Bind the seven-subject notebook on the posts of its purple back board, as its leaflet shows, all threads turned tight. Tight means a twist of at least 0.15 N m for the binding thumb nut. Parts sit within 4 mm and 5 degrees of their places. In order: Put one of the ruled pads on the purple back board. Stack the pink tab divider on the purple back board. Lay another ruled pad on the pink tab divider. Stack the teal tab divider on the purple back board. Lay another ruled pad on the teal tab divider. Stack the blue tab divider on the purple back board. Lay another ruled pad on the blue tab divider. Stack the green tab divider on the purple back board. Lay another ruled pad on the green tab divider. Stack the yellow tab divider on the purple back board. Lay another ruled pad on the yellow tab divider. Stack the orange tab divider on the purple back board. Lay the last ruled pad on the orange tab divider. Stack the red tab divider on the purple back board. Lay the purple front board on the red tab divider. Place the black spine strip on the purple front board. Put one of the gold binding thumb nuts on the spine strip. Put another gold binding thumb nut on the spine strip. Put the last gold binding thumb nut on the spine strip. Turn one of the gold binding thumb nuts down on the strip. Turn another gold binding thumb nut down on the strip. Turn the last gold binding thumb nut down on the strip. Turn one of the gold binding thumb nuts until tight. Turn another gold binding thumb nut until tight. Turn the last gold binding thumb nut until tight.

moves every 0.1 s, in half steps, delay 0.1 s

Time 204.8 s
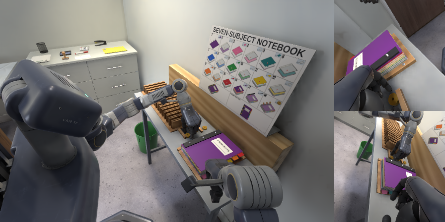C536 R532625314500600500499500600019t517524606i517570608m506544574r490541566l479539560e541626232 L525650395500600500453500588020t515477624i515428625m506456574r490460566l478461560e448634428

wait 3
Lt500496500i500504500
hold
Li500505500
Lt500497500i500505500
Lt500497500i500505500
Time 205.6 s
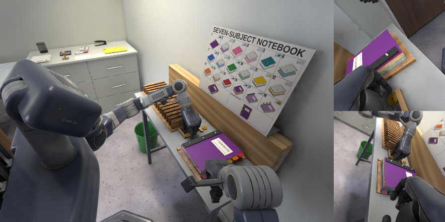C536 R532625314500600500499500600019t517524606i517570608m506544574r490541566l479539560e541626232 L525650395500600500453500588015t515474624i515431625m506456574r490460566l478461560e448634428

Li500505500
Lt500497500i500506500
Lt500497501i500506500
L498502500t500498500i500504499l501500499
Li501504498m500500498r500500498l501500498
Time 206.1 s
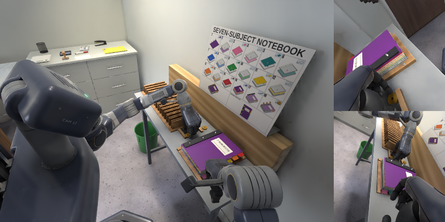C536 R532625314500600500499500600019t517524606i517570608m506544574r490541566l479539560e541626232 L525649395500600500453500588010t515471625i515436626m506456574r490460566l478461560e448634428

Lm500500497r500500497l500500497
hold
Lm500500498r500499498
hold
hold
L498488498e502488502
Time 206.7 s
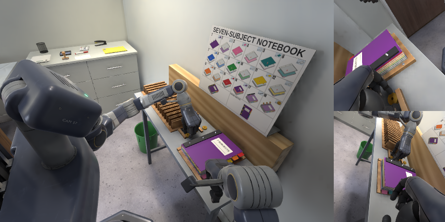C536 R532625314500600500499500600019t517524606i517570608m506544574r490541566l479539560e541626232 L525650395500600500453500588010t515471624i515436625m506456571r490459562l478461557e448634428

L497470493500498500500e503476505
L496448481500492500500
L497432469500488500500t501497499i500502500m500500499l501499499
L496430454500484500500
L496436444500478500500
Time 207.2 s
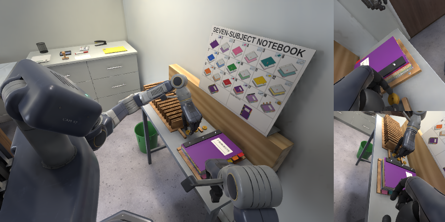C536 R532625314500600500499500600019t517524606i517570608m506544574r490541566l479539560e541626232 L525640391500600500448500586011t515472625i516436625m506456570r490459562l478460557e450627429

L496454436500474500500e510468500
L495474433498474500500e511474498
L496488444498478500500e509486498
L496496462500484500500e507490497
L498500481
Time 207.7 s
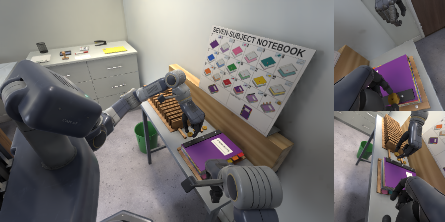C536 R532625314500600500499500600019t517524606i517570608m506544574r490541566l479539560e541626232 L524629374500600500430500571010t515472624i515436626m506456570r490459562l479460556e454619429

hold
hold
hold
hold
hold
L498508500
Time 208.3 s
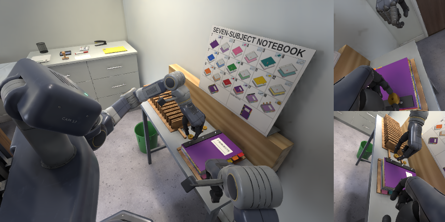C536 R532625314500600500499500600019t517524606i517570608m506544574r490541566l479539560e541626232 L524629373500600500428500570010t515472624i515436626m506456570r490459562l479460556e454619428

L498520502500500498500
L498526502
L498526500
L498522500500498500500
L498516500
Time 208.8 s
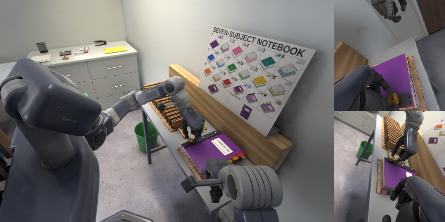C536 R532625314500600500499500600019t517524606i517570608m506544574r490541566l479539560e541626232 L524635373500600500428500570010t515472624i515436626m506456570r490459562l479460556e452623429

L498510500
L498508500
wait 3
Lt500498500i500502500
Lt500501500i500501500
Lt500502500i500498500
Lt500503500i500497500
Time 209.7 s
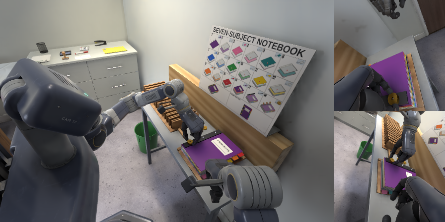C536 R532625314500600500499500600019t517524606i517570608m506544574r490541566l479539560e541626232 L524637373500600500428500569012t515473624i515435626m506456570r490459562l479460556e452625429

Lt500504500i500496500
Lt500504500i500494500m500500501r500500501l500500501
Lm500500502r500500502l500500502
hold
Lm500500502r500500502
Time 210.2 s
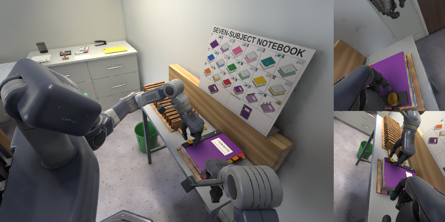C536 R532625314500600500499500600019t517524606i517570608m506544574r490541566l479539560e541626232 L524638373500600500428500569020t515477624i515429626m507456572r490459564l479460558e452625429

Lm500500502l500501501
L502494502500502498500
L504488509500504498500m500500502r500501501
L515484524503508497500l500500501
L531484544506514493500e511484498
L541490563508518492500
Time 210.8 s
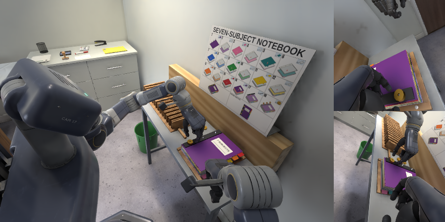C536 R532625314500600500499500600019t517524606i517570608m506544574r490541566l479539560e541626232 L527635377503600502431500573020t515477624i515428626m507456574r490460566l478461559e452624428

L549498575509522490500
L552510578509524490500
L550524577509524490500
L547534572507522489500e519506490
L543540565507520489500e519504490
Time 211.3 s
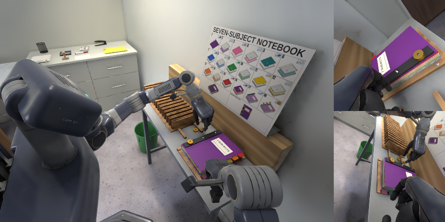C536 R532625314500600500499500600019t517524606i517570608m506544574r490541566l479539560e541626232 L543639400513599507450500587020t515477624i515428626m507456574r490460566l478461559e458623426

L532536550506516491500e514504491
L520530531504510493500
L509518516
L503506505502502498500
hold
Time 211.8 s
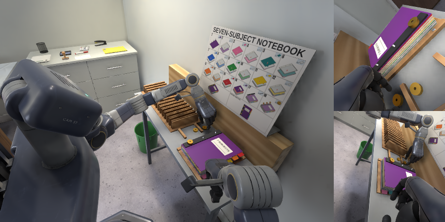C536 R532625314500600500499500600019t517524606i517570608m506544574r490541566l479539560e541626232 L548646409519598508458500591020t515477624i515428626m507456574r490460566l478461559e461625425

hold
hold
L498502500
L498506500
L498510500
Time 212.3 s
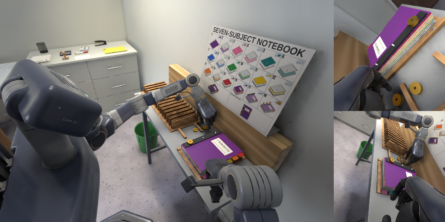C536 R532625314500600500499500600019t517524606i517570608m506544574r490541566l479539560e541626232 L548647409519598509458500591020t515477624i515428626m507456574r490460566l478461559e461625425

L498514500498500500500
L498512500
L498508500
hold
hold
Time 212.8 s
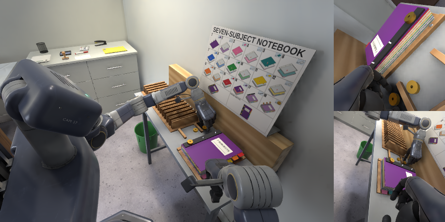C536 R532625314500600500499500600019t517524606i517570608m506544574r490541566l479539560e541626232 L548650409519598508458501591020t515477624i515429626m507456574r490460566l478461559e460627424

Lt500496500i500505500
Li500506500
Lt500496500
Lt500496500i500507499
Lt500496500i500507499
Lt500496500
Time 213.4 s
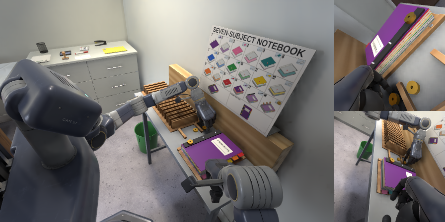C536 R532625314500600500499500600019t517524606i517570608m506544574r490541566l479539560e541626232 L548650408519598508458501591012t515473624i515435625m507456574r490460566l478461559e460627424

Lt500499500i500501500
Lt500498499i500503499m500500498r500500499l501500499
Lm500500497r500499498l501500498
Lt501496499i501504499m500500497r500500497
Lm500500497r500500498l500500498
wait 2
L498488498500498500500
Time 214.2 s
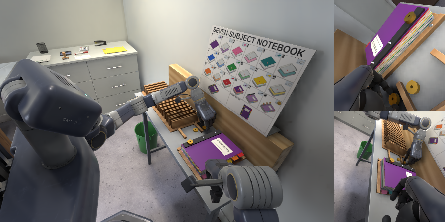C536 R532625314500600500499500600019t517524606i517570608m506544574r490541566l479539560e541626232 L548650409519598508458500591010t515472624i515437625m507456570r490460563l479461557e460627424

L500472492500496500500r500499499
L504450481502492500500
L507438469502486500500
L512434458500480498500e511462498
L516440448500474498500
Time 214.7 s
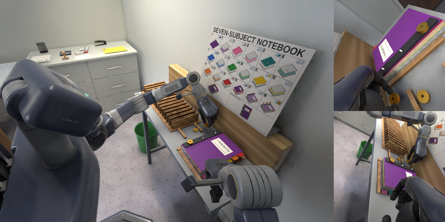C536 R532625314500600500499500600019t517524606i517570608m506544574r490541566l479539560e541626232 L550638404518598511450500587010t515472624i516437625m507456570r490459562l479461557e463620424

L518458438500470500500
L519478435500470500500
L516490448500474500500
L510496465498482500500
L504498484
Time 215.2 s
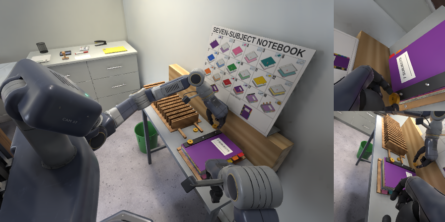C536 R532625314500600500499500600019t517524606i517570608m506544574r490541566l479539560e541626232 L555631390515598515431499572010t515472624i516437625m507456570r490459562l479461557e467616422

L499498496500498498500
hold
hold
L498500500
hold
hold
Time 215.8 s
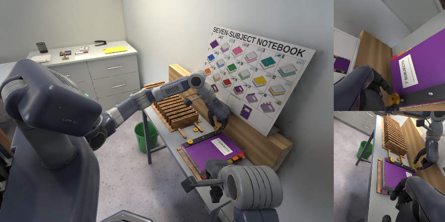C536 R532625314500600500499500600019t517524606i517570608m506544574r490541566l479539560e541626232 L556631388515598515428500570010t515472624i516437625m507456570r490459562l479461557e467616422

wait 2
L498508502
L498516502e500502502
L498520500
L500518500
L498516500
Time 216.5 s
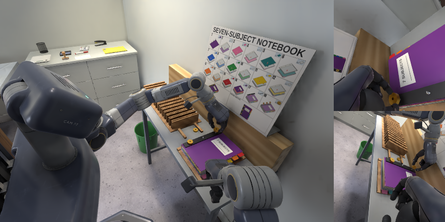C536 R532625314500600500499500600019t517524606i517570608m506544574r490541566l479539560e542626232 L556634388515598515428500570010t515472624i516437625m507456570r490459562l479461557e466617422

L498514502
L498510502
L498506500
L498502500
L498502500500500502500
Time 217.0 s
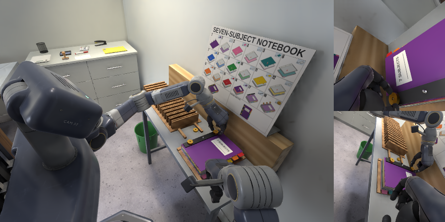C536 R532625314500600500499500600019t517524606i517570608m506544574r490541566l479539560e542626232 L556637388515598515428500570010t516472624i516437625m507456570r490459562l479461557e466619423

hold
L498500500500500500500
Lt500498500i500503500
Lt500499500i500501500
Lt500501500i500499500
Lt500502500i500498500
Lt500503500i500496500
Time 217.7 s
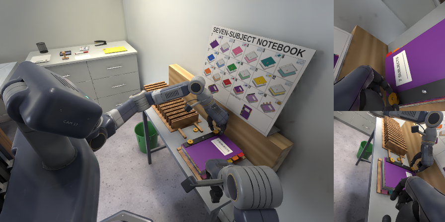C536 R532625314500600500499500600019t517524606i517570608m506544574r490541566l479539560e542626232 L556638388514598515428500570012t515473624i516436626m507456570r490459562l479461557e466619422

Lt500504500i500495500
Li500495500m500500502r500500502l500500501
Ll500500502
Lt500501500m500500502
Lt500501500m499500502r500500502l500500502
L498498502
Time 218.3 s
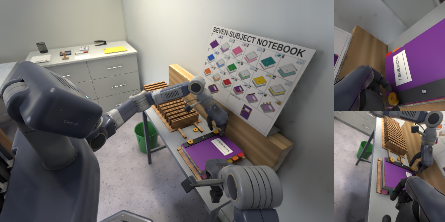C536 R532625314500600500499500600019t517524606i517570608m506544574r490541566l479539560e542626232 L556638388514598515428500570019t515477624i516429626m507456572r490459564l478461558e466619422

L493490505m500500502
L486480509498502502500i499499500r500501501
L470478524492506506500m500500501
L454482541489508512500
L441496552489508514500e465506519
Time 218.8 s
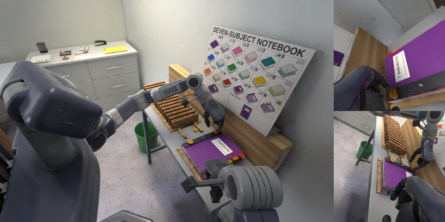C536 R532625314500600500499500600019t517524606i517570608m506544574r490541566l479539560e542626232 L551634392511599511430500572020t515477624i515428626m506457574r490460566l478461559e464618424

L437514553489510514500e461512520
L447538545489508512500
L462554532491506510500
L477550519494504507500
L488536509
